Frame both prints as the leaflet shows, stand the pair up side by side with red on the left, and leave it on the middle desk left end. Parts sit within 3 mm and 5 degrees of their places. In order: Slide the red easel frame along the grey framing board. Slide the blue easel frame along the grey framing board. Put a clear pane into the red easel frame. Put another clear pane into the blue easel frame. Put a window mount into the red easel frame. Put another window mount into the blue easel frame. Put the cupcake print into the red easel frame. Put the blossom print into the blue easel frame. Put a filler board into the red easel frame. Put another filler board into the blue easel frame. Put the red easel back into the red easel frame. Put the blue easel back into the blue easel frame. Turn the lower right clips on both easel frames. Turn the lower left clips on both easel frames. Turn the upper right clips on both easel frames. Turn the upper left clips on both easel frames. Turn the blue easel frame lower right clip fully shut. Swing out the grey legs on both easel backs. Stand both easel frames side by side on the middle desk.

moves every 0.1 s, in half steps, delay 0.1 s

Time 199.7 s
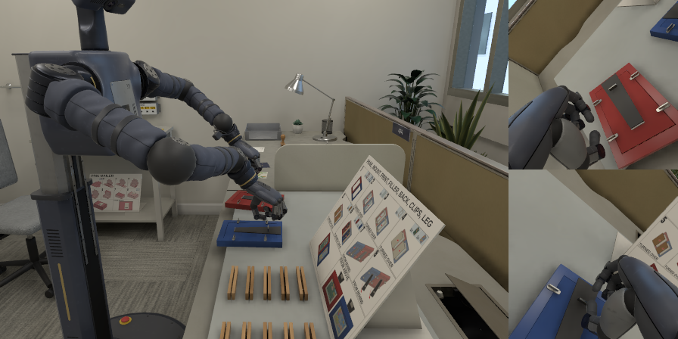C517 R506616494500600500600500492006t517532606i518562608m506543574r491540566l479539560e454549421 L491607575500600500405500532006t518468606i518438608m506456574r490460566l478461560e422531645

hold
R496514500500502500500 L515508483
R494524498500504500500 L531516465
R494520498 L546524450
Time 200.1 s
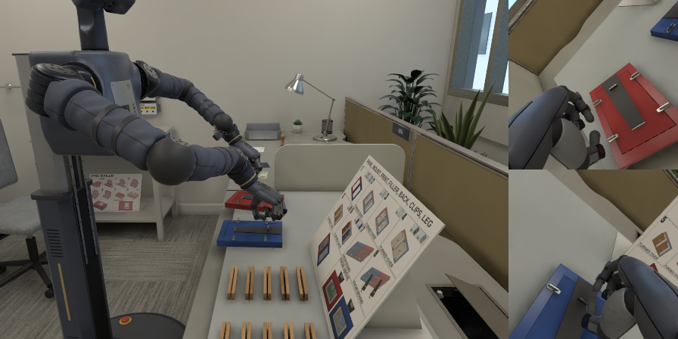C517 R505617494500600500600500492006t517532606i518562608m506543574r491540566l479539560e454549422 L492607574500600500405500532006t518468606i518438608m506456574r490460566l478461560e423533644

R500508500 L556528443
R500502500 L555530439500498500500
L552530444e554548451
L539532459
